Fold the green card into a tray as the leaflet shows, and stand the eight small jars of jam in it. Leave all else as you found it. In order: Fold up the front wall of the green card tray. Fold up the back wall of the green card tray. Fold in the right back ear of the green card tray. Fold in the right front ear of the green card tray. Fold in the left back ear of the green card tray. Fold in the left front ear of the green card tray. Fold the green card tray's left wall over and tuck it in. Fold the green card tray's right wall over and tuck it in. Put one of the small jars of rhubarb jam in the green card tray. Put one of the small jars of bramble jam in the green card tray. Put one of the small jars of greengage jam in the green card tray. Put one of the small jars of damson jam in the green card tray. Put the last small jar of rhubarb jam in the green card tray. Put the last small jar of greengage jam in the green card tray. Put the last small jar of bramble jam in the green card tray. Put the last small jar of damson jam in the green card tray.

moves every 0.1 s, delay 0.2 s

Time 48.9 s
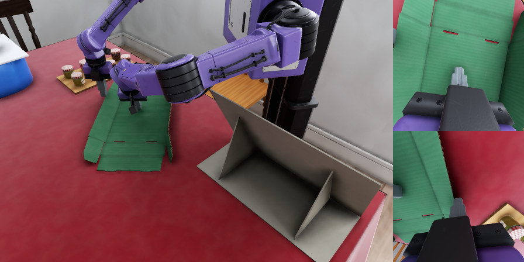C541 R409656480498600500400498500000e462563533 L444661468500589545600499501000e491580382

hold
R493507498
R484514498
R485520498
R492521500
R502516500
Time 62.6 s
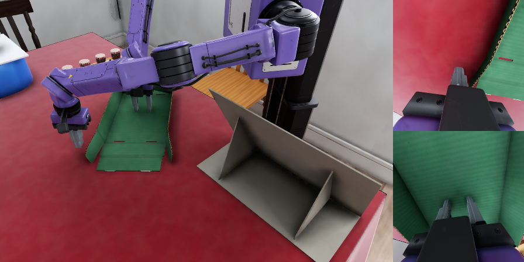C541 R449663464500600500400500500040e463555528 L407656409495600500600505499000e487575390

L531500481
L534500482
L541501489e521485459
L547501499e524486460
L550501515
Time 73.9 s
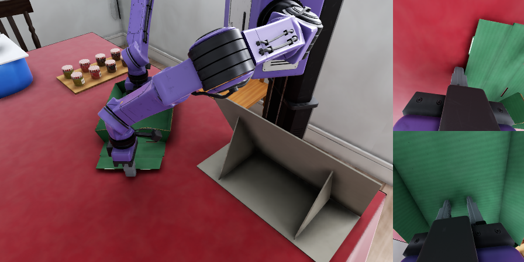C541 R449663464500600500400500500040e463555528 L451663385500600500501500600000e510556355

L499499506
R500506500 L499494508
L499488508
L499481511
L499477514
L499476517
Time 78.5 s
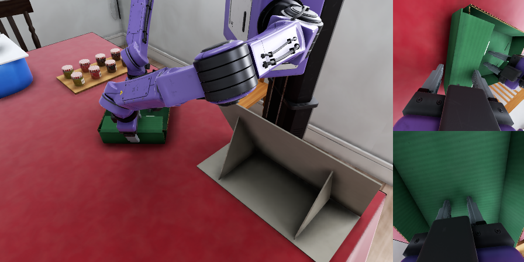C541 R448663464500600500400500500040e463555527 L451649421500587549500451587071e511560353

L499508511491500500500
L499511507485500500500
L498510503487500500500
hold
L498505499
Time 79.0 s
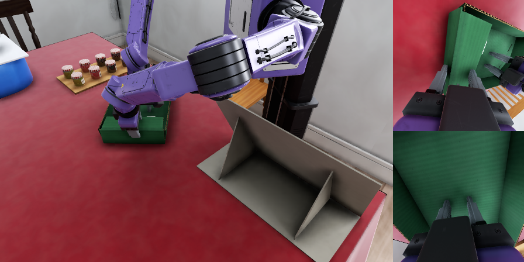C541 R448663464500600500400500500040e463555527 L451650424499591542500458591052e508558357

hold
hold
hold
L499509499491500499496
L499514498483500499491
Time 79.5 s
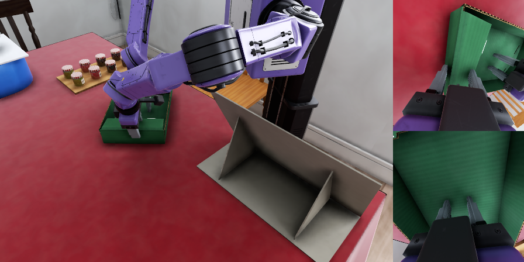C541 R448663464500600500400500500040e463555527 L451651424499593537500463593052e506556359

L498517497477500500500
L498518498477500500500
L498514498484500500500
hold
hold
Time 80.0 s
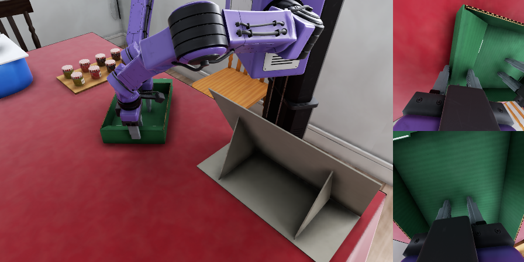C541 R448663464500600500400500500040e463555527 L451655423499599515500485599043e499549370

L499503498499500500500
hold
hold
L499508497493500500497e493501511
L499513495487500500500
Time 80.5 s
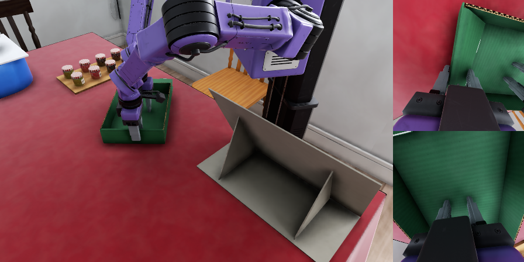C541 R448663464500600500400500500040e463555527 L451657423499600508500492600043e496548374

L499516495482500500504
L498515495482500500500
L498509496487500500500
hold
L498503498498500500497
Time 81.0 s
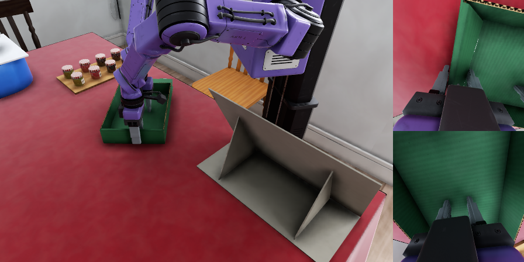C541 R448663464500600500400500500040e463555527 L451661422499600490500510600045e492547384

L498503499499500500496
L498503500499500500490
hold
L499503502499499500506
hold
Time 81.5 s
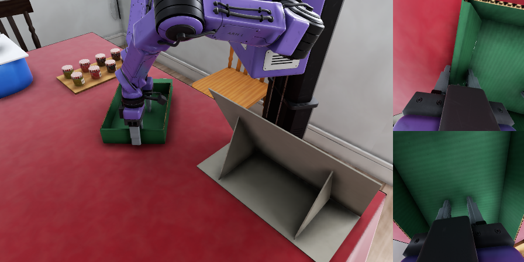C541 R448663464500600500400500500040e463555527 L451661421499599485500515599038e491546387

hold
L498502500
hold
L498502500500500499490
L498502497500500499490
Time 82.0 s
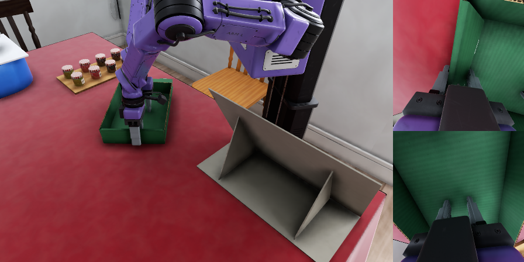C541 R448663464500600500400500500040e463555527 L451661421499599484500516599044e490546387

L499502495499500499490
L499501493498500500490
L499501491498500500490
L499501493497499500490
L499502494497499500490
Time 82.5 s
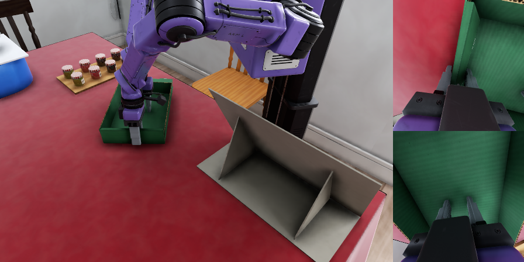C541 R448663464500600500400500500040e463555527 L451661420499599486500514599031e491546385

L499502497497499500490
L499502498497500500490
L499502500497500500491
L499502500497500500492
L499502500496499500492
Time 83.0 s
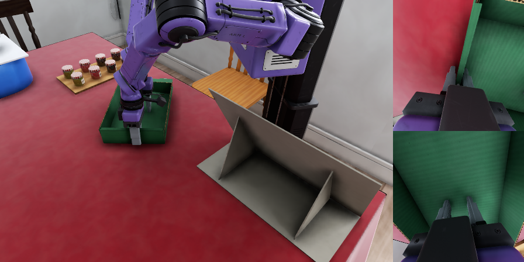C541 R448663464500600500400500500040e463555527 L451661418499599487500513599017e492546384

hold
hold
L499505496487499500500e492500523
L499506493480499500500
L498507493480499500500
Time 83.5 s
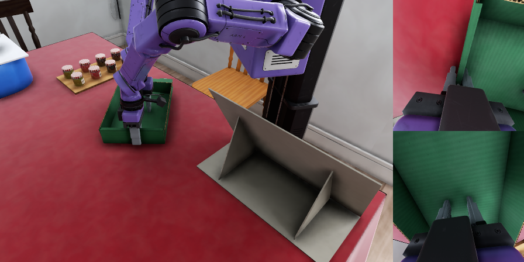C541 R448663464500600500400500500040e463555527 L451661418499599488500512599016e492546383

L498506494484500500524
L499505496
L499502498493499499500
L499489505503499499500
L499475508513500499500
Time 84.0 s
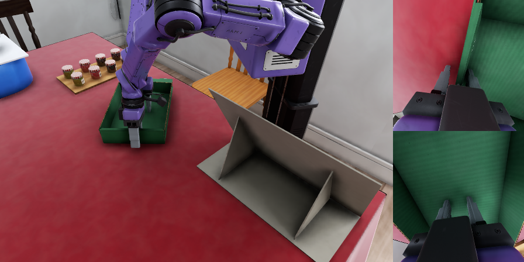C541 R448663464499600500400499500040e463555527 L451661416499597474500526597041e490546390

L498462507519500500500e524482455
L498459504521500500500e528487450
L498471502515500500500
L498486501508500500500
hold
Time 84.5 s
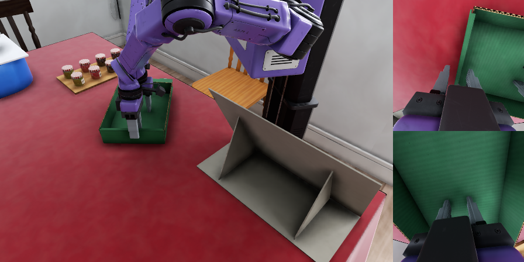C541 R448663464500600500400500500040e463555527 L451650419499600491500509600042e496540379

L498500500501500500460
L499501500500500500460
L499501499500500500464
hold
L499502499
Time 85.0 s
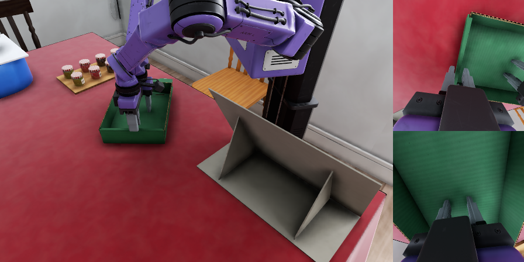C541 R448663464500600500400500500040e463555527 L451646419499600499500501600005e499540374

L499509500
L499516500500500499500
L499515500
hold
L498510498
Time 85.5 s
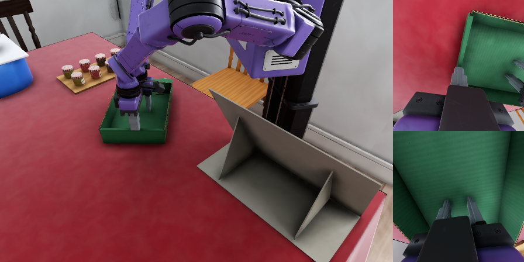C541 R448663464500600500400500500040e463555527 L451648419499600498500502600000e498541375

hold
hold
hold
hold
R499492500500508500500 L498502498
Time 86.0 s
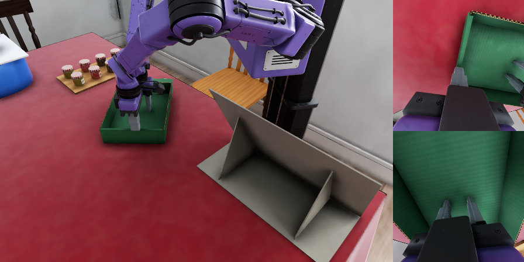C541 R448663464499600500400499500040e463555527 L451648419499600498500502600000e498541375

R499475500500516500500 L498495501
R499457501500522500500e507466508 L496491515e498495507
R500449505500523500500e509463513 L496489532e491496519
R502454518500523500500e511465521 L496494548e484500530
R502465532500523500460e512468530 L495504553e481506537
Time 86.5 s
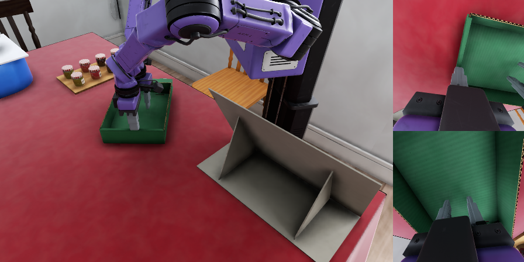C541 R448658464500600500401500512040e464549528 L450648419500600499500501600000e498540376

R502480546500523500500e513475536 L495523543e480516534
R502492552501523499500e513481539 L497539527e482525526
R503498555501523499500e514486540 L499544512e486528517
R503500555501523499500e516489540 L500540503e490525510
R504500556500523500500e518490540 L500529500e494519506
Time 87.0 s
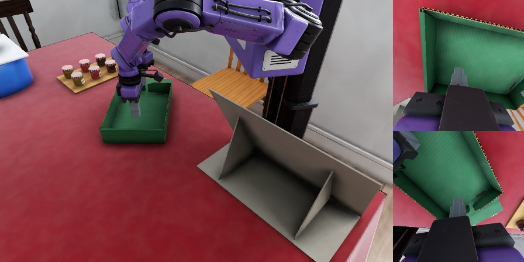C541 R448641478499600500413499549000e469535542 L448652439500600498500502600000e490544390

R504501557500523500500e520492540 L500520499
R504501557500523499500e521494538 L500510500
R503501556501523499500e523496538
R502502556501523499500e525498538
R502506554501523499500e524501535
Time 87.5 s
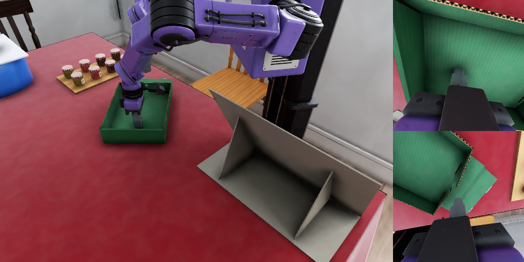C541 R450641503499600499435500576000e478531560 L448663440499600498500502600000e488552393

R502518546501523499500e514506524
R501532535501523500500
R500542521501523500500
R499544510501523500500
R499539503500523500500e479516483
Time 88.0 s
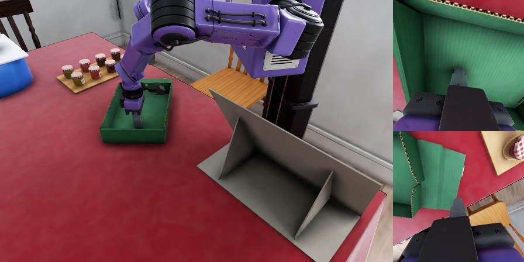C541 R451646524500600500466500594000e485532573 L448663440499600498500502600000e487552393

R499532500500522500500e483515486
R499520500500515500500e490510492
Re495504495
hold
hold
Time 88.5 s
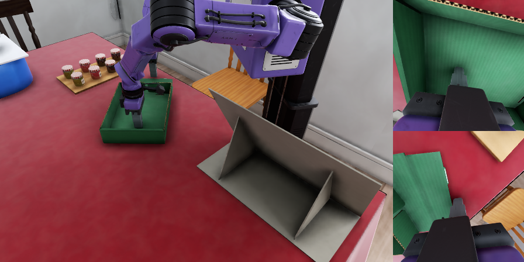C541 R451662527500600501499499600000e477539566 L448663440499600498500502600000e488552393

hold
R499503497 L500509500
R499505495 L500511500
R499505492
R498504490
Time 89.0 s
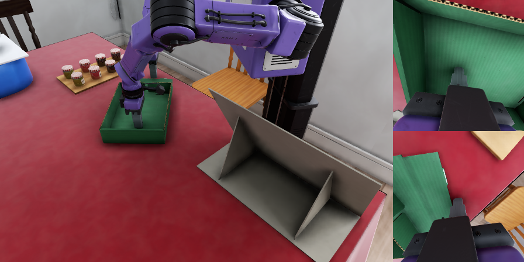C541 R451663527500600501500499600000e477539566 L448663440499600498500502600000e488552393

hold
R498504494
hold
hold
hold
R498502495
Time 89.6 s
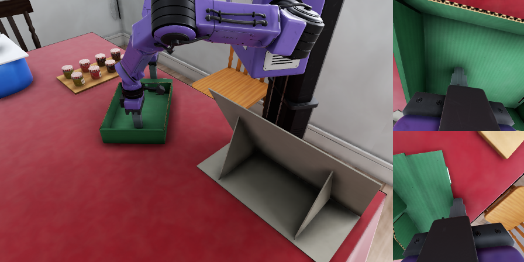C541 R452663525500600502500498600000e475539563 L448663440499600498500502600000e487552393

R498497495
R498491494
R498486493
R498483491
R498484490
R498485489498500500500e507493505
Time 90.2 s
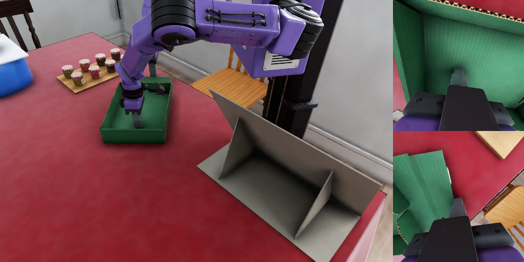C541 R452660524500600502500498600000e476537563 L448663440499600498500502600000e487552393

R498485487e506494504
R498485486e506494503
R498486485
R498489486
R498499500
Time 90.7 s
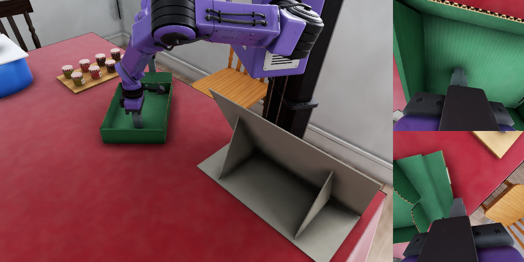C541 R452653522500600502501498600000e479533564 L448663440499600498500502600000e487552393

R498512515
R498525521e498515512
R498533518e492520507 L500510500
R499532510e489519500
R498525503
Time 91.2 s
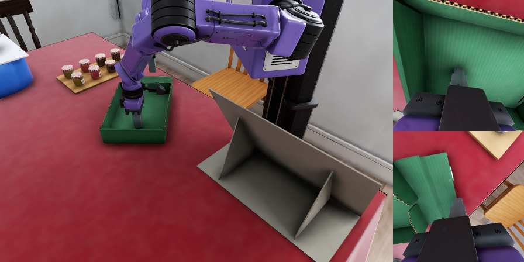C541 R451656524500600500500500600000e480533566 L448663440499600498500502600000e488552393

R499514499
hold
hold
hold
R499502496
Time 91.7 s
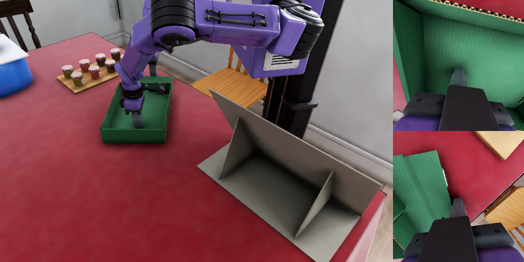C541 R451663526500600500500500600000e476539565 L448663440499600498500502600000e487552393

R499501493
R499496490
R498489491
R498482489
R498477486e507487501
R498477484e507488500
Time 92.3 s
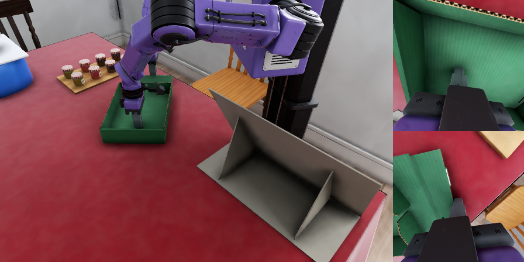C541 R452661524500600501501499600000e476538564 L448663440499600498500502600000e487552393

R498477483e507488499
R498477482e506487496
R498476480e505487495
R498475476
R498475472499500500500
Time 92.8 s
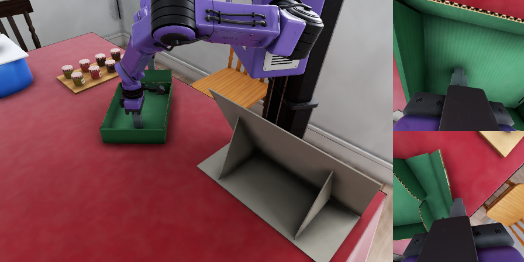C541 R452650517500600501501499600000e479532563 L448663440499600498500502600000e487552393

R498477471494500500500
R498481473488500500520
R498489473482500500500
R498498472479500500540e505523530
R498510470478500500525
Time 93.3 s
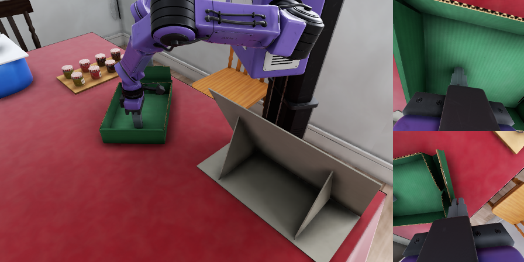C541 R452640506500600492501508600017e481527562 L448663440499600498500502600000e487552393

R498519470477500500527
R498526471477500500500
R498528473478500500500
R498521477485500500500
R499513481494500500484
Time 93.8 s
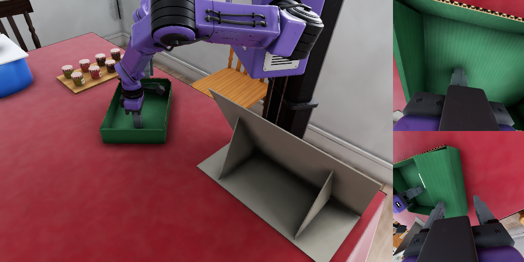C541 R451645493500591459501541591070e481540573 L448663440499600498500502600000e488552393

R499510486506499500500
R499513492516500499491e479475454
R498515498522500499500e479471441
R498517501524500500496e481475435
R498517502524500500500
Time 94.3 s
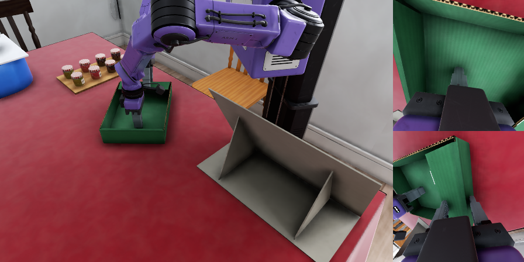C541 R452651487500592460501540592052e475544567 L448663440499600498500502600000e487552393

R498518503524500500494
R498517505522500500500
R498518504520500500500
R498517506520500499500
R498514506519500499500e497508461
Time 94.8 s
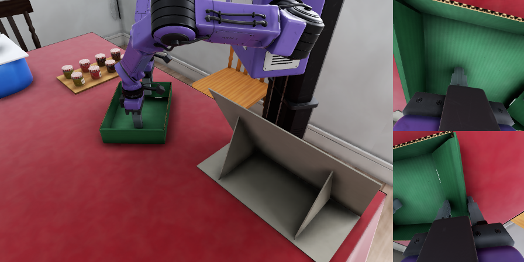C541 R451657488500600494501506600043e469535540 L448663440499600498500502600000e487552393

R498510504513500500500
hold
hold
hold
hold
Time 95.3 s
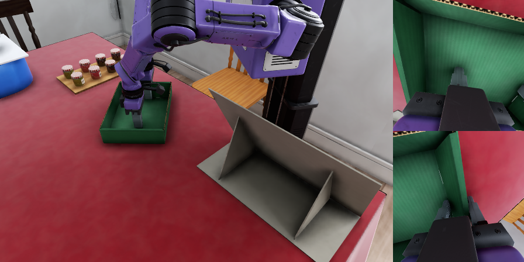C541 R451661490500599514501486599043e468537525 L448663440499600498500502600000e487552393

R499502503501499499490
R499502506501500499490
R499501509501500499490
R498501500501500500490 L498501500500500500510
R498501499502500500490 L498501500500500500505
R498502497502500500490
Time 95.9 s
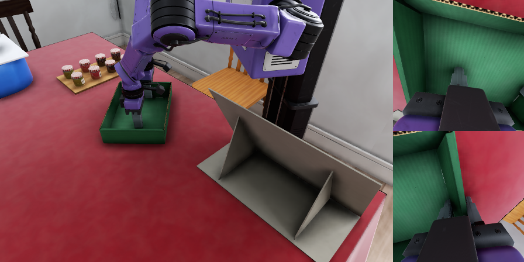C541 R451661490500599513501487599036e468537526 L448663440500600498500502600000e488552393

R499502499502500500490
R500502500503500500490
R500502500503500500490
R500502501503500500492
R500502504504499500492 L501503499501500500500
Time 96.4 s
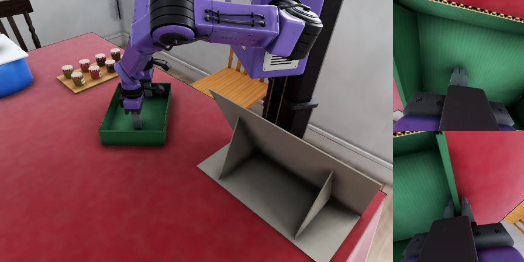C541 R451661490500599512501488599016e468537527 L448663440500600498500502600000e487552393

R501502508506499500492 L502505498502500500500
R501501509 L503505498
hold
R500501509
hold
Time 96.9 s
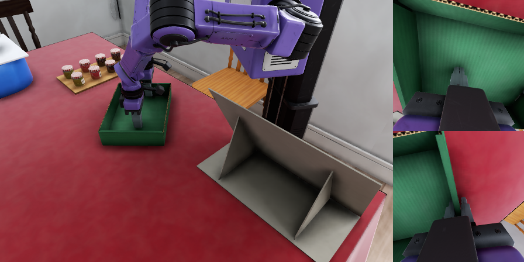C541 R451661490500599511501489599015e468536527 L448663440499600500500500600000e488552392

hold
R499504509515499499500
R499506510522499499500
R499506509522499499500
R500506508517499500524 L501505497500500499500
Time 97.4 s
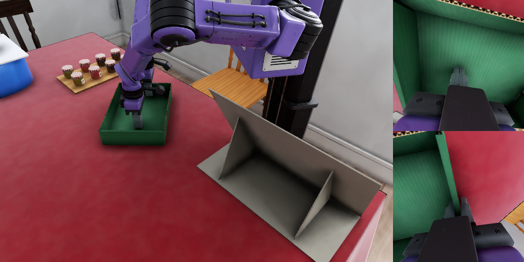C541 R451661491500599512501488599015e468536527 L448663441499600501500499600000e488552392

R500505506
R499500501507499500500e501503488
R499488497498499500500 L501505498
R499474494488500500500e505480535
R499461494481500500500e510473555
